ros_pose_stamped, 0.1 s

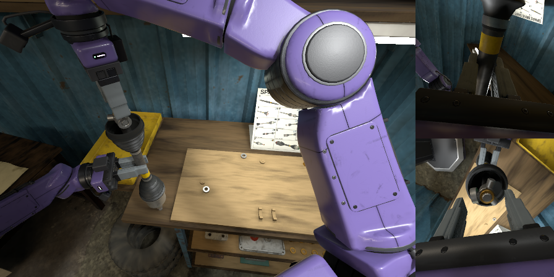R 488 14 500, 0 0 -100, 97 23 0, 60. L 492 10 290, -16 -99 1, 99 -16 0, 25. Base. Head -23 45. Camera 126 -32 714, 65 -28 -71, -40 -92 0
right_pose: {position: {x: 0.4882, y: 0.0135, z: 0.5005}, orientation: {x: 0.620, y: 0.784, z: -0.001, w: 0.001}}
right_gripper: {position: 0.0602}
left_pose: {position: {x: 0.4919, y: 0.0098, z: 0.2895}, orientation: {x: 0.536, y: 0.456, z: -0.539, w: 0.463}}
left_gripper: {position: 0.0246}
base: {forward: 0.0000, left: 0.0000, turn_left: 0.000}
head: {pan: -0.409, tilt: 0.785}

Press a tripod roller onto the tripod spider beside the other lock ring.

right_pose: {position: {x: 0.4866, y: 0.0133, z: 0.4948}, orientation: {x: 0.626, y: 0.780, z: -0.001, w: 0.001}}
left_pose: {position: {x: 0.4908, y: 0.0095, z: 0.2913}, orientation: {x: 0.534, y: 0.454, z: -0.541, w: 0.464}}
left_gripper: {position: 0.0145}
head: {pan: -0.407, tilt: 0.785}
